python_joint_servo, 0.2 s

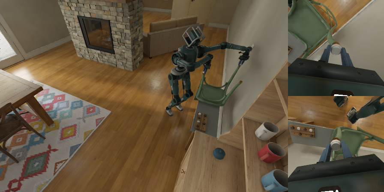R joints 100 15 -81 109 -78 97 -142, 342 8 1079, 1 1 -100, -84 54 0, 33. L joints 122 65 -122 54 -78 95 146, 466 592 1080, 0 0 -100, 35 94 0, 33. Torso joints 414. Base. Camera 1199 -1406 2033, -63 37 -69, 51 86 0
right.servo_j([1.742, 0.268, -1.417, 1.904, -1.356, 1.692, -2.475])
right.gripper.move(0.033)
left.servo_j([2.126, 1.134, -2.132, 0.950, -1.357, 1.659, 2.548])
left.gripper.move(0.033)
torso.move(0.414)
base.move(0.000, 0.000, 0.000)

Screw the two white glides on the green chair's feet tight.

right.servo_j([1.753, 0.268, -1.431, 1.903, -1.348, 1.683, -2.366])
right.gripper.move(0.022)
left.servo_j([2.122, 1.136, -2.129, 0.951, -1.359, 1.658, 2.437])
left.gripper.move(0.022)
torso.move(0.415)
